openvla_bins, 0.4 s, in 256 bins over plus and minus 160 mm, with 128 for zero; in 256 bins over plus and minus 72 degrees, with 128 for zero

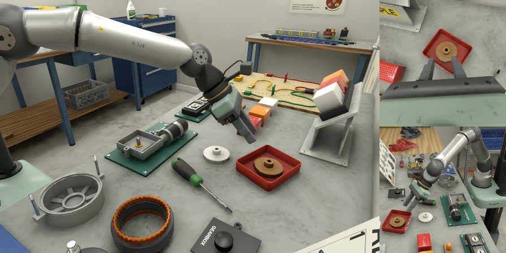R 151 17 626, 62 75 23, -25 47 -85, 38. Base. Camera 415, 0 -88 -48

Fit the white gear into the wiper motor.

77 120 151 128 141 135 88 128 128 128
